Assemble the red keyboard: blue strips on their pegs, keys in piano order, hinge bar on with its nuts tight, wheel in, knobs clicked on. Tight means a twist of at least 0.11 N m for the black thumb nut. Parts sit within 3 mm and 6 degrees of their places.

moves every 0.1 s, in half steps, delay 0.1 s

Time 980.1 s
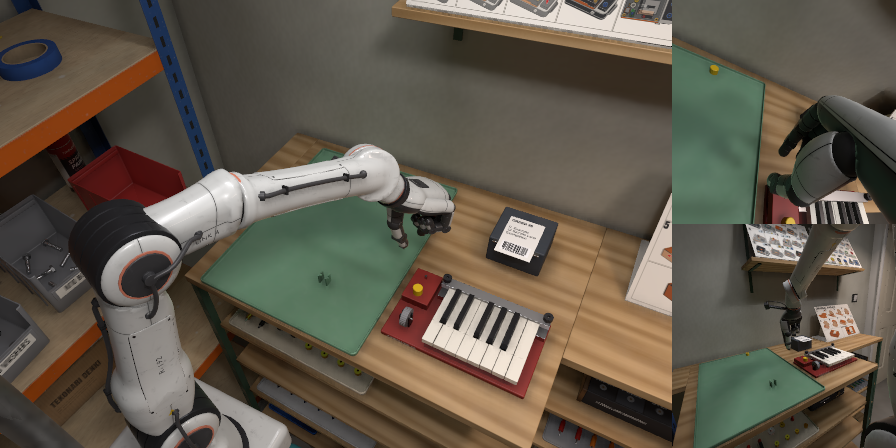C546 R525703441498600498582503558016t521540677i522593678m509561606r486557594l470556584e433606349

R497498601502516498500
R496500599502516498500
R497498601502518500500
R498498599502518500500
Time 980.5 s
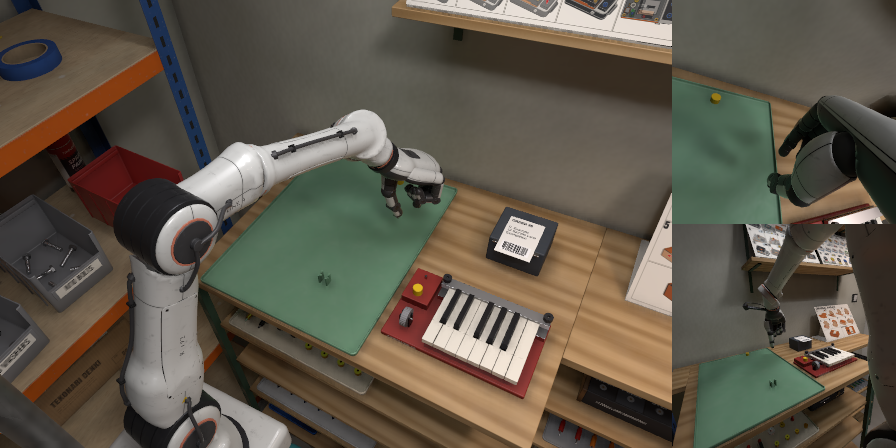C546 R524703464498600498589503546016t521540677i522593678m509561606r486557594l470556584e440611364

R498498599502516498500
R496500597502514498500
R496502599502516500500
R498508599502516500500
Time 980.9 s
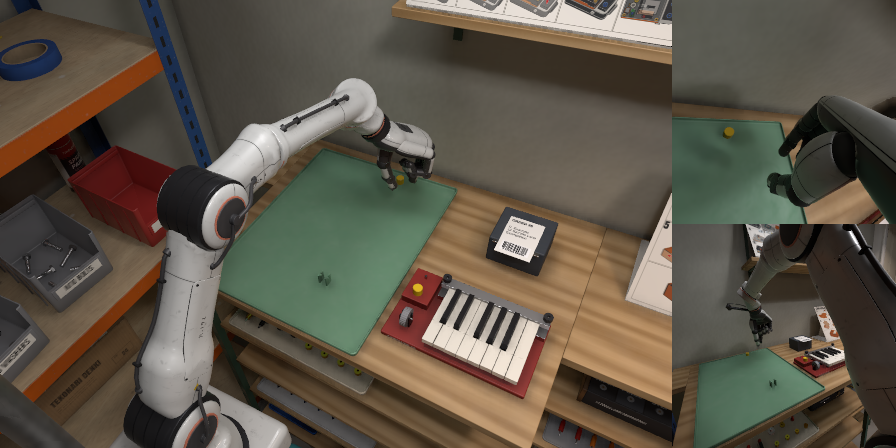C546 R524704487498600498594503534016t521540677i522593678m509561606r486557594l470556584e446622382

R498520595502514498500
R497534589504514498500
R498554565504510498500
R499566540502504500500
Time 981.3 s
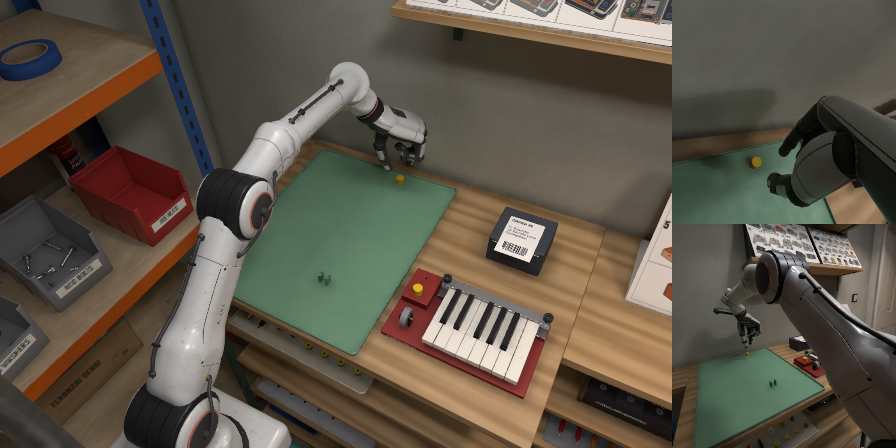C546 R524714506498600499597502524016t521540677i522593678m509561606r486557594l470556584e449639399

R500556518502502500500
R501538504m499501500
R502518498
hold
